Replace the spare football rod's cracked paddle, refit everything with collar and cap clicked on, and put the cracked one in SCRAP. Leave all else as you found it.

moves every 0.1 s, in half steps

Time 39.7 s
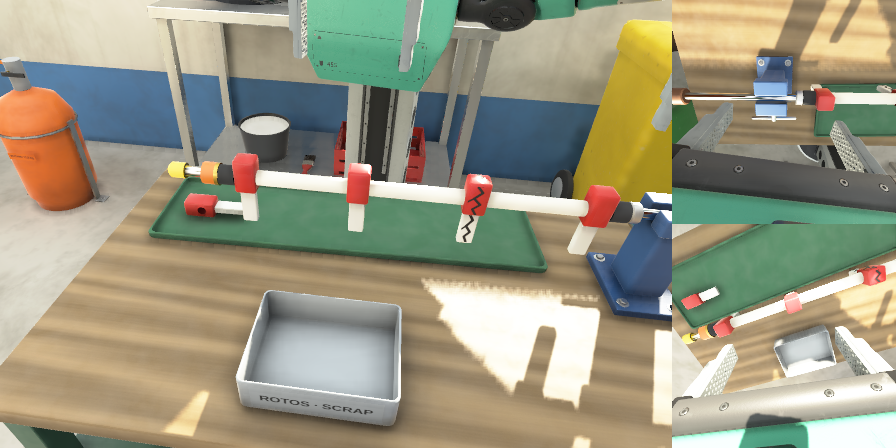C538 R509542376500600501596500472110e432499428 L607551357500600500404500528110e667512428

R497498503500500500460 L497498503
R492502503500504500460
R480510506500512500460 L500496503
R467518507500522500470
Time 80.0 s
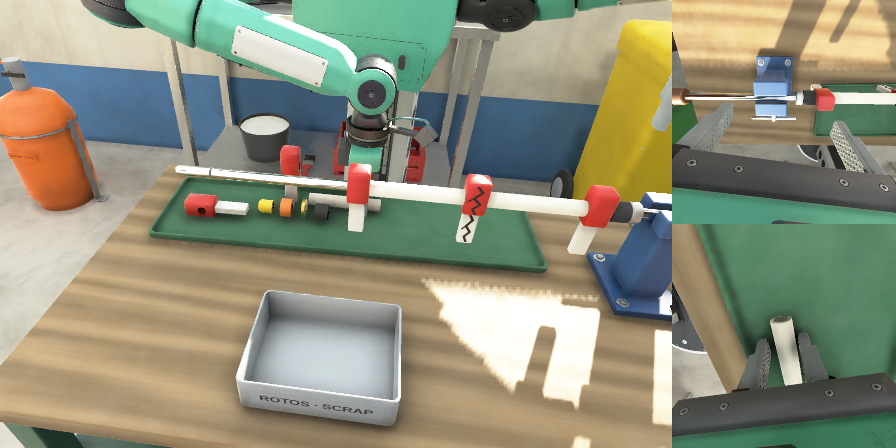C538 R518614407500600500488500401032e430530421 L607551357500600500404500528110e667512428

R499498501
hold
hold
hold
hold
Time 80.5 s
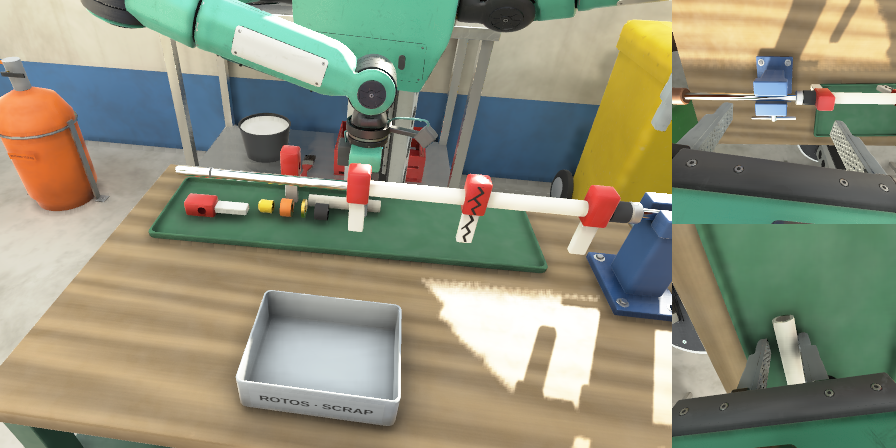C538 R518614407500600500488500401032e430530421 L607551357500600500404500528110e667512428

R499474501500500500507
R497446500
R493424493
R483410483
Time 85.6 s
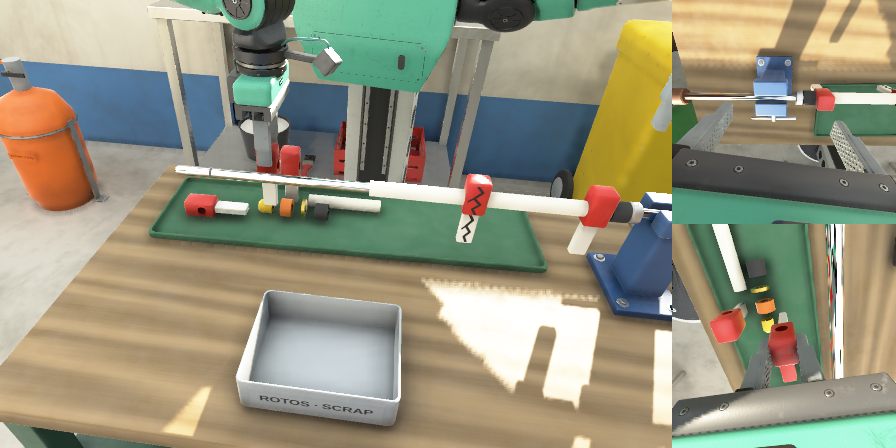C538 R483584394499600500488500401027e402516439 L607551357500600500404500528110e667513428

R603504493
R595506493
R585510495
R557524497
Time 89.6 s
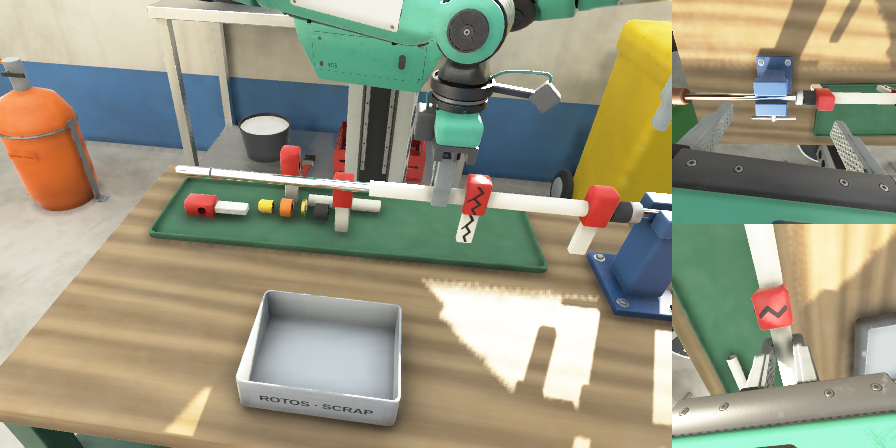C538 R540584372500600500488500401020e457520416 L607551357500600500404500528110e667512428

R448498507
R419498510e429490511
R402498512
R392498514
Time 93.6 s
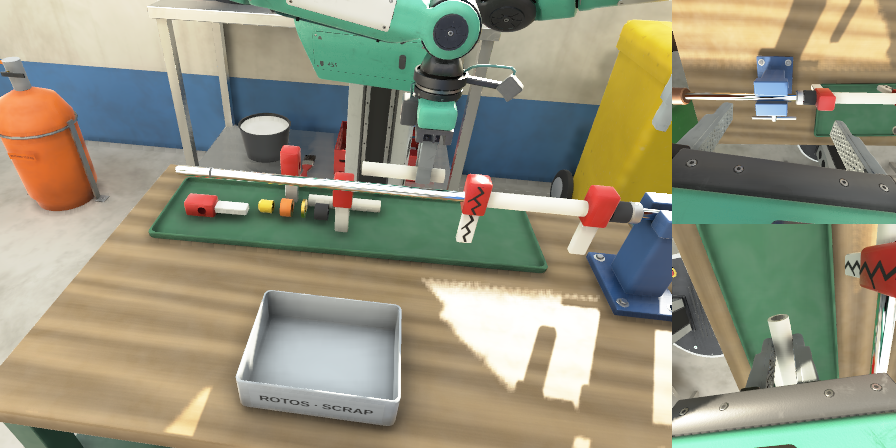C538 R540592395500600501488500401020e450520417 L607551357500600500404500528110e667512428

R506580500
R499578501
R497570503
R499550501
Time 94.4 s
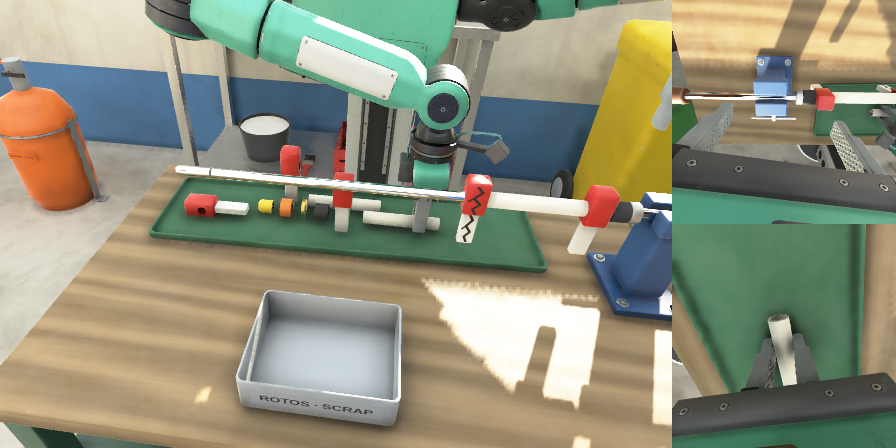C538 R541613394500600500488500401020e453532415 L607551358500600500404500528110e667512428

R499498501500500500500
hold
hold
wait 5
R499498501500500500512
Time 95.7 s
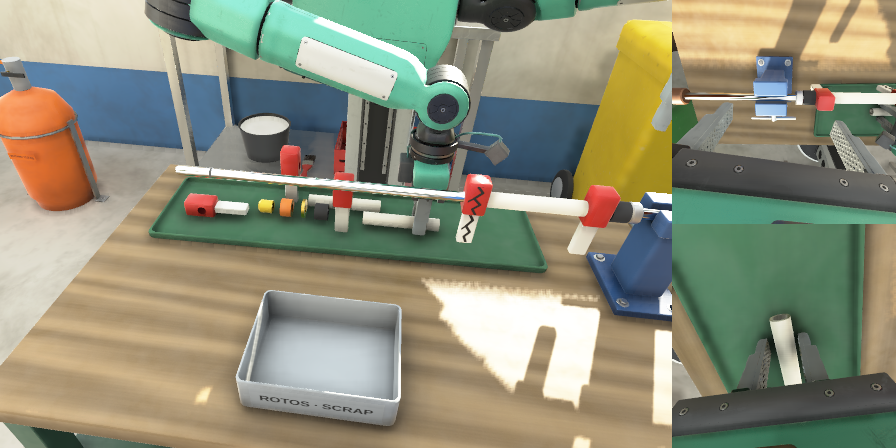C538 R541613394500600500488500401032e453532415 L607551357500600500404500528110e667512428

hold
R499478504500500500507
R500452506
R499424504500500497500
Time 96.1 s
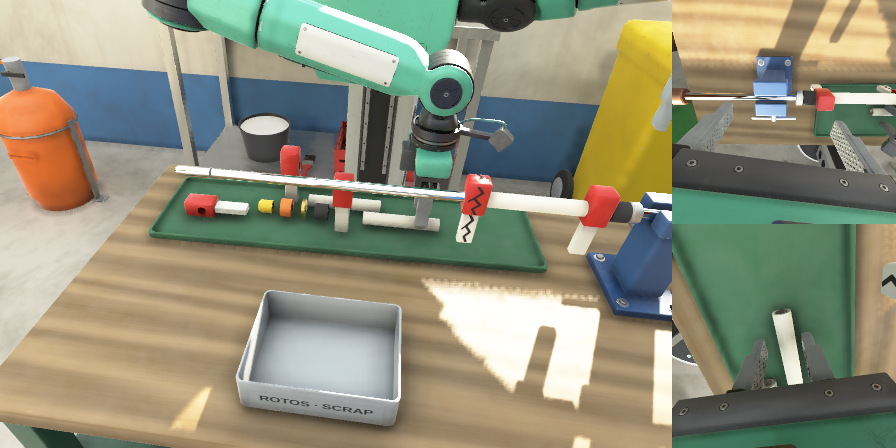C538 R541606395500600500488500401039e452529415 L607551357500600500404500528110e667512428

R497406500499500493500
R496400487497500483500
R493408479497500475500
R492426475497500466500
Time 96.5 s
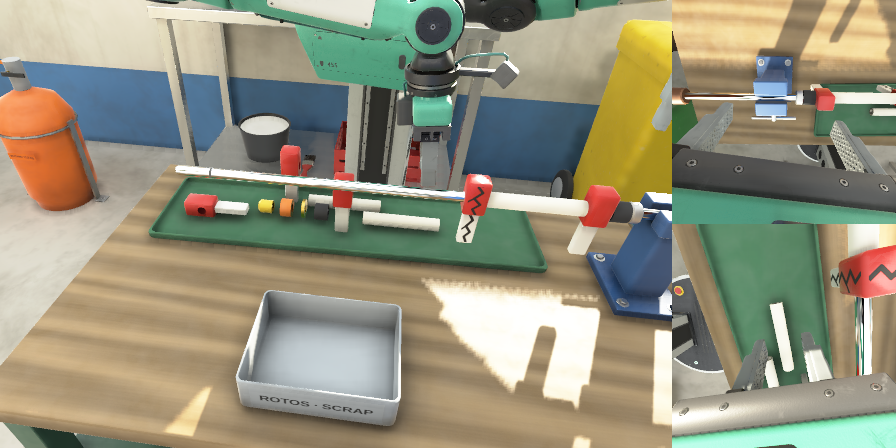C538 R540585391515599498488500401039e444521418 L607551357500600500404500528110e667512428

R493446470497498463500
R492460469496500462500
R493468470496500462500
R493476470496500462500
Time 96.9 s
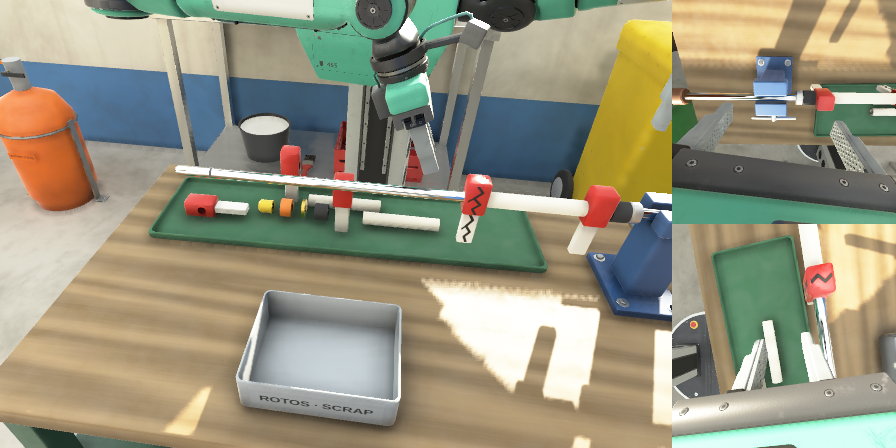C538 R538577384543590495488500401039e429528421 L607551357500600500404500528110e667512428

R493482470496500462500
R496486470496500462500
R500490469496500465500
R513498470494500466500
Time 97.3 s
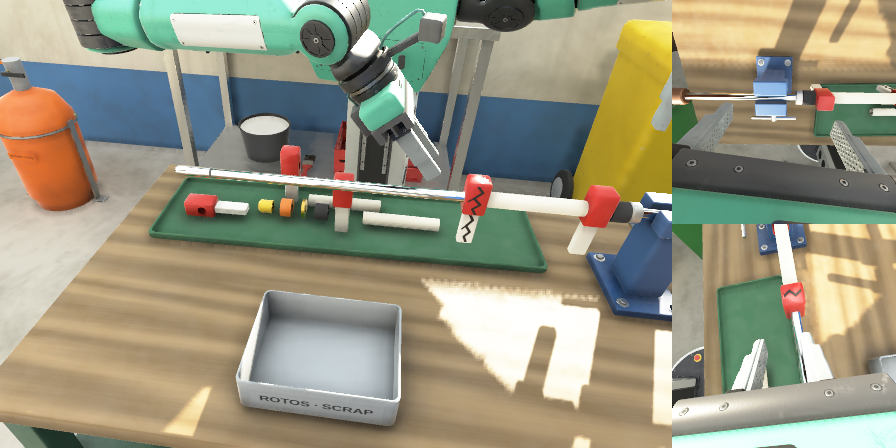C538 R538575376566575492488500401039e420541424 L607551357500600500404500528110e667512428

R527506473497500469500
R544520479499500479500
R557532486499500487500
R555534493
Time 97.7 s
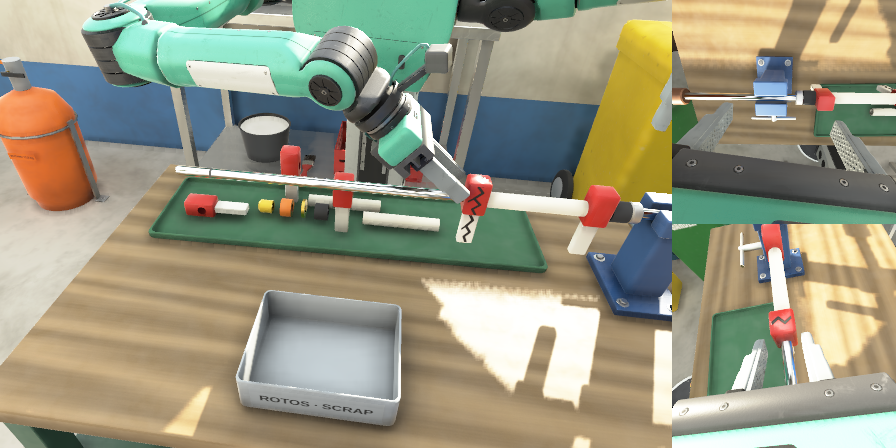C538 R549580372576565491488500401039e425552423 L607551357500600500404500528110e667512428

R542524497499500499500
R523512500
hold
hold
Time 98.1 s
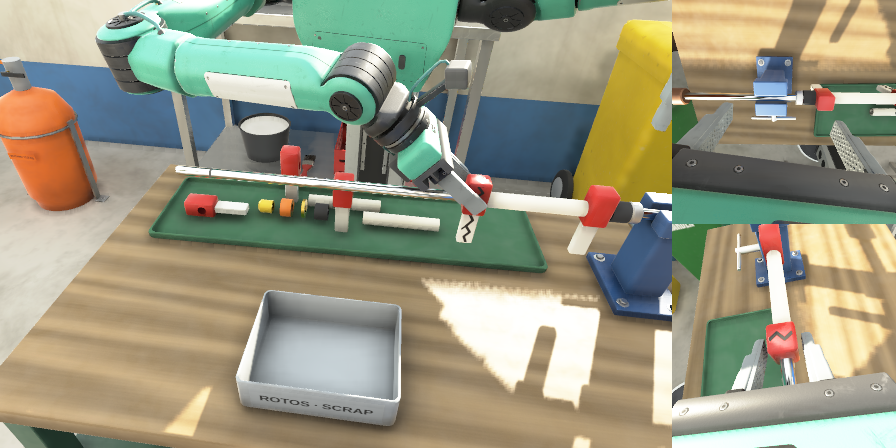C538 R553583371576564491488500401039e430554422 L607551357500600500404500528110e667512428

hold
R499498504500500500461
hold
hold
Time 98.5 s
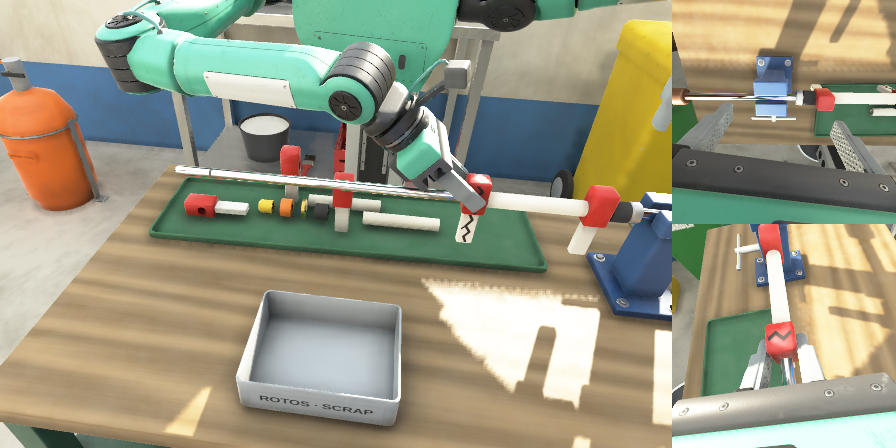C538 R553583371576564491488500401027e429554422 L607551357500600500404500528110e667512428

hold
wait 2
R476498507
R448498510
R419498512e438506528
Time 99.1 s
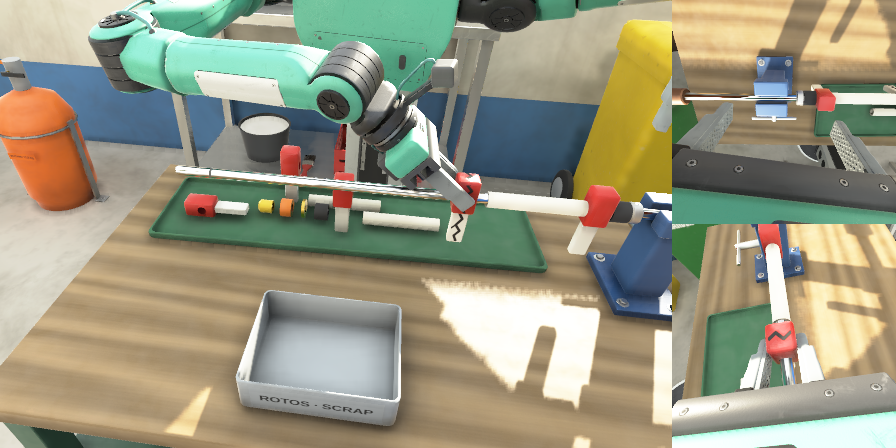C538 R547583371576564491488500401027e425555424 L607551357500600500404500528110e667512428

R401500514e426506537
R391500515e421510545
R391500515e421508551
R391500515
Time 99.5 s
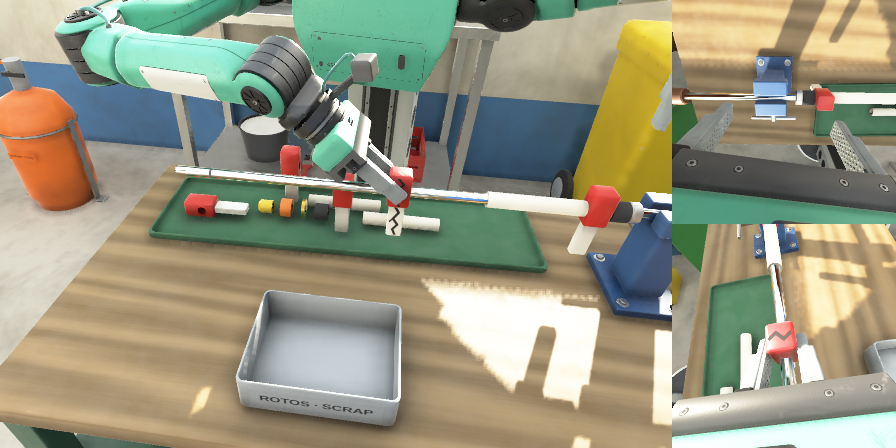C538 R525583374576564491488500401027e407556434 L607551357500600500404500528110e667512428

R391500515
R391500515
R391500515
R391500515
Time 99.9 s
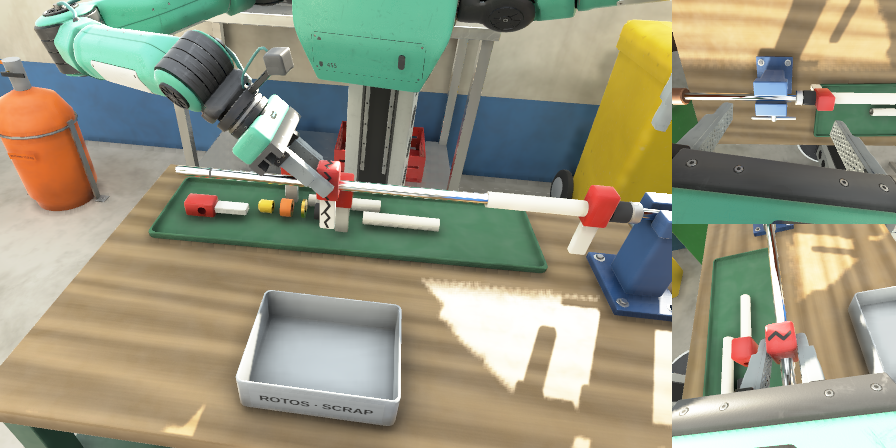C538 R501583377576564491488500401027e392557447 L607551357500600500404500528110e667513428

R391500515
R391500515
R390500517
R391500515e460496559
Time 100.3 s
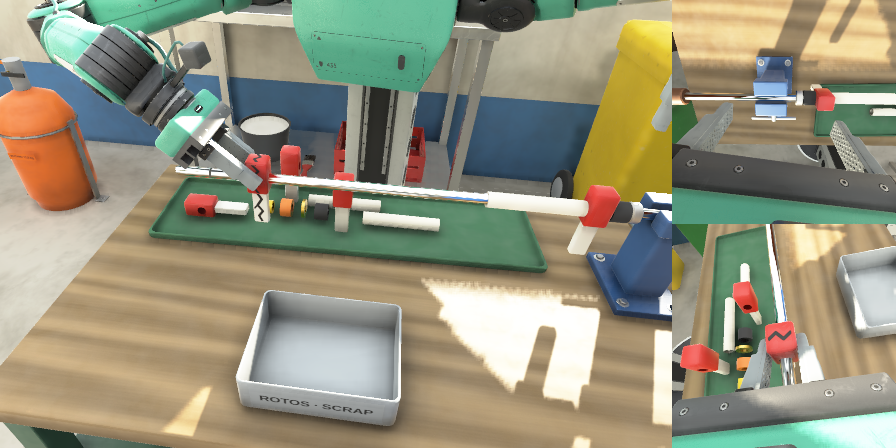C538 R477583380576564491488500401027e382558462 L607551357500600500404500528110e667513428

R391502515e466492554
R391502515e470494552
R392502514e474494548
R398502511
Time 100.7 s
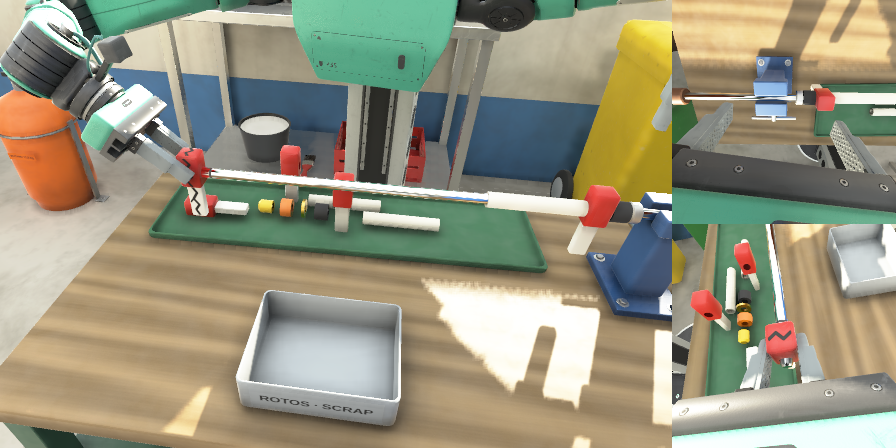C538 R453583383576564491488499401027e375556474 L607551357500600500404500528110e667513428

R415502503501500504500
R445502479499496513500
R475500455497494520500
R503504438494492528500
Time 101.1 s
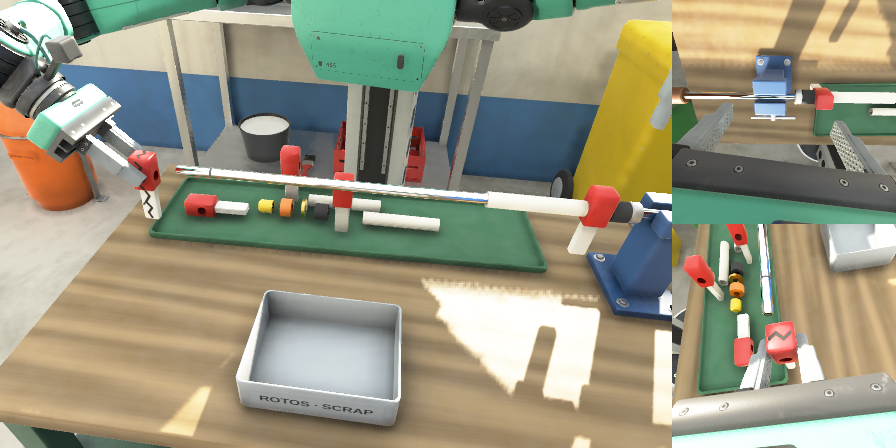C538 R440584379571570492491498400027e375554472 L606551358500600500404500528110e667512428

R524506434493490533500
R547504442493488535500
R562504452493488535500
R571506458493488535500
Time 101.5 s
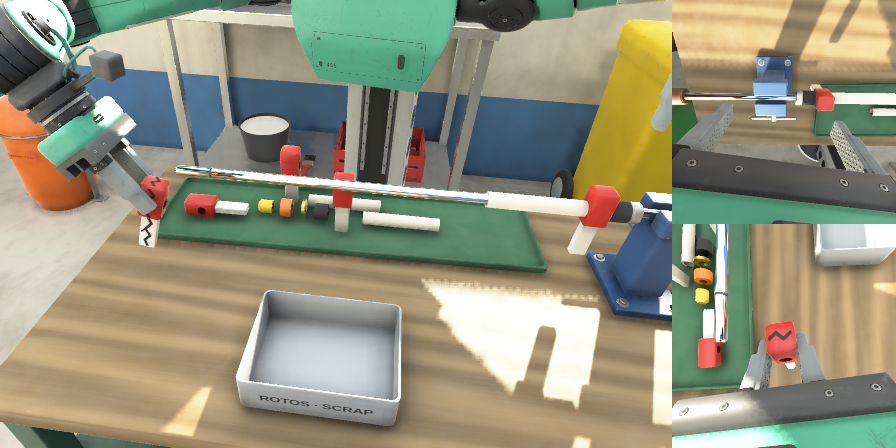C538 R449586365552585495502493400027e385549455 L607551357500600500404500528110e667513428

R574506461493488535500
R575506459493488535500e574460421
R575504459493488535500e581462425
R575504459493490535500e588468430
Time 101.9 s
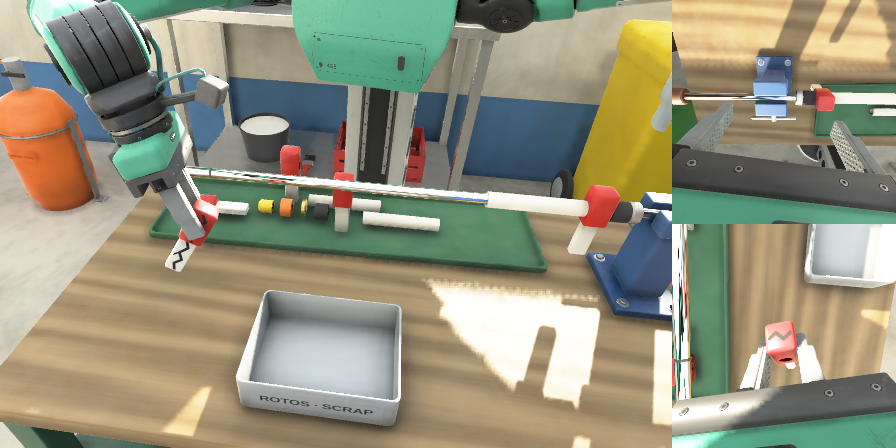C538 R466588356527596495513491401027e400541438 L607551357500600500404500528110e667512428

R574504461493488535500
R574504461493488535500
R574500461494488534500
R574502461493488535500
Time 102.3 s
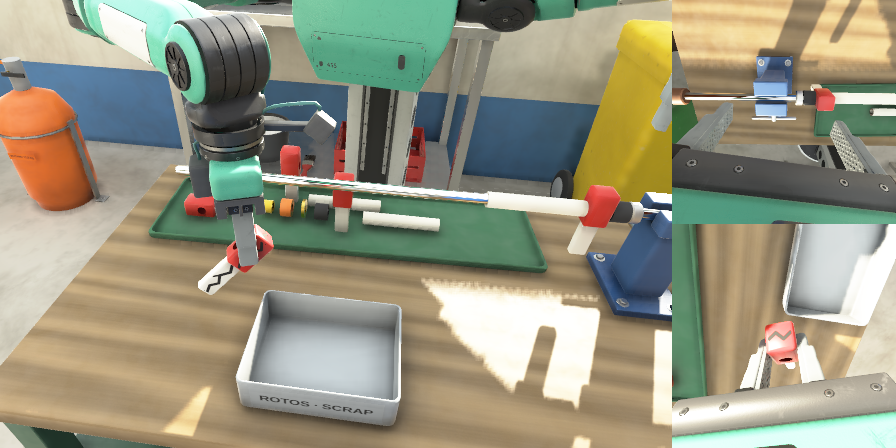C538 R482589346501600492525492403027e422534423 L607551357500600500404500528110e667512428

R575502459493488535500
R574500458493488535500
R572500459491488534500
R568500463493488533500
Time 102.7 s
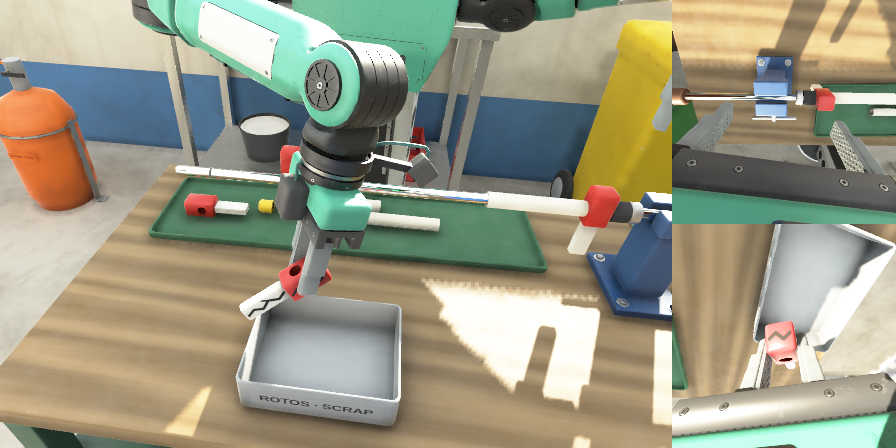C538 R498590336475596487535496406027e451531415 L607551357500600500404500528110e667512428

R559500469494490528500
R541510479496494518500
R520518489497496508500
R503514497499498504500
